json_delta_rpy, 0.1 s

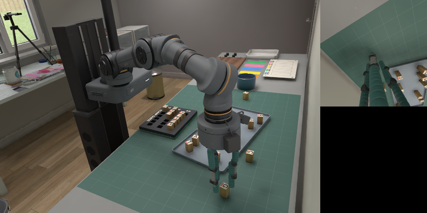R 648 -324 59, 4 -1 -100, -97 -25 -3, 37. Base. Camera 791 -808 546, -48 76 -44, 87 48 -11

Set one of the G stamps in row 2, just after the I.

{"arm": {"position": {"x": -0.1, "y": -0.2, "z": -6.2}}}
